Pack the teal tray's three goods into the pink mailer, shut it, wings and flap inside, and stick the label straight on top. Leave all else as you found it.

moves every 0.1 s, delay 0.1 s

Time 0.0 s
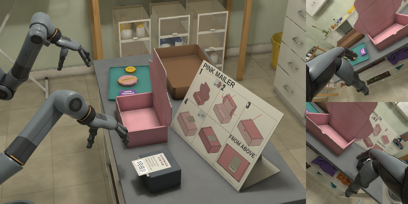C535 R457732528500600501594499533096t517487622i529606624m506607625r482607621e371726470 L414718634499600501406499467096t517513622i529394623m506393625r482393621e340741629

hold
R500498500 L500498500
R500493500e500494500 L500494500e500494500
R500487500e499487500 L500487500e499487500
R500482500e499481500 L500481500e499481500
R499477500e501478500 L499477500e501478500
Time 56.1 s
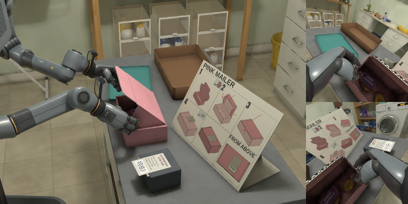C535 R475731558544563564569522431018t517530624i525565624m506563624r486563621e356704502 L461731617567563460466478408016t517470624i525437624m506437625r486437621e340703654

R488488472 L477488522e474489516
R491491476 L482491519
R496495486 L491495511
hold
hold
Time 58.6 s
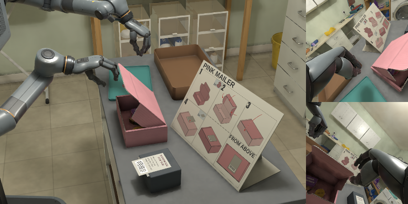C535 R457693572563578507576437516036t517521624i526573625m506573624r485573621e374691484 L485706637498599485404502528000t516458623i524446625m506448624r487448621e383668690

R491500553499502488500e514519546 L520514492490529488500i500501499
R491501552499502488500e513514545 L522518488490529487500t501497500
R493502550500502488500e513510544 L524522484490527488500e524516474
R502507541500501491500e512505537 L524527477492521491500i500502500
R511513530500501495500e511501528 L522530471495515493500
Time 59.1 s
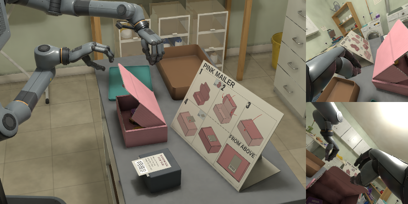C535 R454694599578562503561422513036t517521624i526573625m506573624r485573621e381698508 L498715629506594467432528568000t517457623i524446625m506448624r487448621e394673680

R518517518 L520531467498508496500
R521518509 L517531466
R520516503 L513532470
R516513501t500505500i500497500m500497500r500498500 L508532477
R510508500t500508500i500495500m500495500r500496500 L503533484
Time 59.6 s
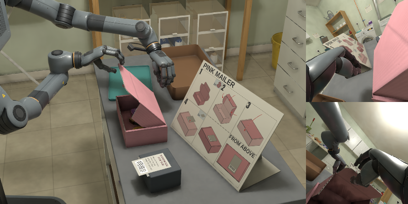C535 R464703605579561502560421513035t517521624i526572625m506573624r485573621e385697515 L507733613507593465438532572000t517458623i524446625m506448624r487448621e406677662

Ri500495500m500495500r500496500 L500532489
Rt500506500i499495500m500495500r500496500 L497526493
Rt500505500i499495500m500495500r500496500 L496518495
Rt500505500i499495500m500495500r500496500 L494514497
Rt500505500i499494500m500495500r500496500 L494511499
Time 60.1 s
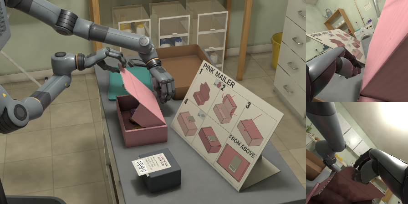C535 R465703605579561503560421513016t517532624i525564625m506564625r486566621e386697514 L506746609507593465438532572000t517458623i524446625m506448624r487448621e407680655

Rt500505500i499494500m500495500r500496500 L496506500
Rt500505500i499494500m500495500r500496500
Rt500505500i499494500m500495500r500496500
R500500500500500499500t500506500i499494500m500495500r500496500 Lt501497499
Rt500505500i499495500m500495500r500496500
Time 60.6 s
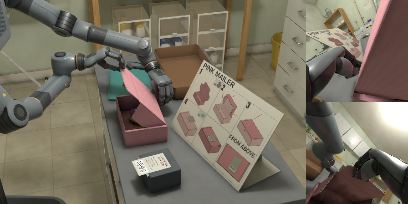C535 R465703605579561503560421513002t517538624i524555625m506557625r486560621e386697514 L505747609508593465438532572000t517458623i524446625m506448624r487448621e406681655

Rt500501499i500498499m500495500r500496500
Rt501513495i499491496m500497498r501492500
Rt503526489i499485493m500494496r501491500
Rt505535483i498481491m500492495r500495498
Rt505534483r501493497
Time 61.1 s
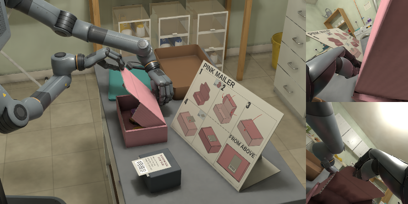C535 R465703605579561503560421513000t516540624i524553625m506554624r487555622e386697515 L505747609508593465438532572000t517457623i524446625m506448624r487448621e406681655

hold
Rt505532484r500494497
Rr501493497
R499500499502500494500
R499501499503500488500
R499501500503500485500
R499502500503500485500
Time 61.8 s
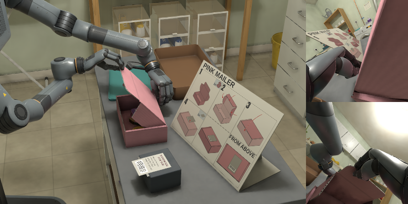C535 R465703605587549504548413511000t516540624i524553625m506555624r487556622e387696514 L505747609508593465438532572000t517457623i524446625m506448624r487448621e406681655

R498503500504500485500
R497505499504500484500
R496506499503500484500
R495508499503500486500t507532484r501490496
R494512498503500490500
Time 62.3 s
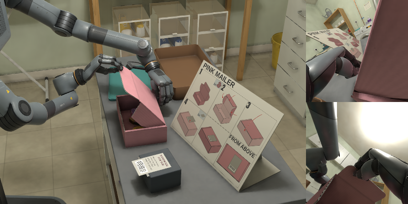C535 R464705605597522507522403505000t516540624i524554625m506555625r487557622e389695517 L505747609507593465438532572000t517457623i524446625m506448624r487448621e406681655

R493515498502500495500
R495517498
R499519498500500499500
R503521499
R507522499t507530485r501489495
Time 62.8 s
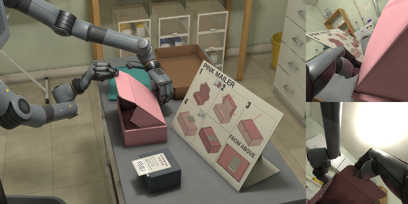C535 R460712604599515507515401504000t516542623i524555625m506556625r487557622e387696520 L505746609508593465438532572000t515456623i524446625m506448625r487448621e406681655

R511524500t505530484r501492497 Lt502498500
R513523500t503523489i499484493m500493497r500495498 Li500503499
R511519500500501503500t501509497i500495498m500498500r500500501 Lt504488495i499509496m500505497
R508515499t500501500i500501500m500502501r500504501 L497506499t505478490i499515493m500509496
R506514499499500503500t500501499i500502500m500503501r500505501 Lt506472485i498519491m500511495
